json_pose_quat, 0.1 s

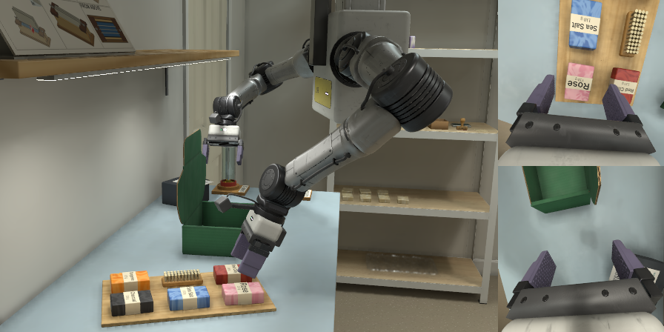R 349 -210 174, 11 49 -87, 98 -21 0, 94. L 327 431 91, 43 4 -90, 9 -100 0, 81. Base. Camera 419 1539 524, -9 -97 -21, -100 8 2
{"right": {"position": [0.349, -0.210, 0.174], "rotation": [0.160, -0.752, -0.607, -0.202], "gripper": 0.094}, "left": {"position": [0.327, 0.431, 0.091], "rotation": [0.010, -0.974, -0.042, -0.222], "gripper": 0.081}, "base": [0.000, 0.000, 0.000]}

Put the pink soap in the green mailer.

{"right": {"position": [0.349, -0.211, 0.174]}, "left": {"position": [0.328, 0.432, 0.057], "rotation": [0.011, -0.974, -0.046, -0.222]}}
